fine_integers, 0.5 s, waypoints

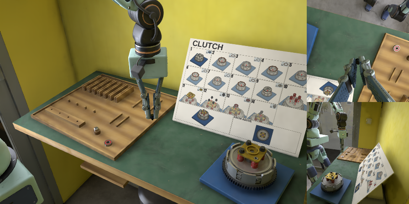R 453 -83 162, -1 0 -100, -67 75 0, 9. Base. Camera 8 -545 610, 59 60 -54, 69 -72 -6
45323,-8310,16221,11178,-29309,-41,882,0,0,0

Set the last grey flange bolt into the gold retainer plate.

49905,-26999,16912,16127,-26955,31,47,-11,7,-5
